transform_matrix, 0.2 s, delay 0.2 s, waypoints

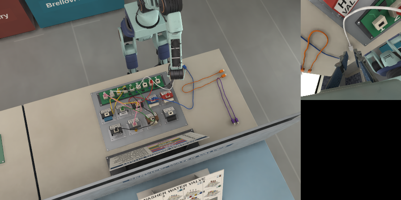R 388 62 56, -38 25 -89, -55 -84 0, 24. Base. Camera 1041 -395 1550, -33 15 -93, 34 94 3
matrix: 0.742 -0.549 -0.384 0.388 -0.487 -0.836 0.254 0.062 -0.460 -0.002 -0.888 0.056; gripper: 0.024
base: 0.000 0.000 0.000

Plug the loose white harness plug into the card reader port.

matrix: 0.742 -0.549 -0.384 0.388 -0.487 -0.835 0.254 0.062 -0.461 -0.002 -0.888 0.052
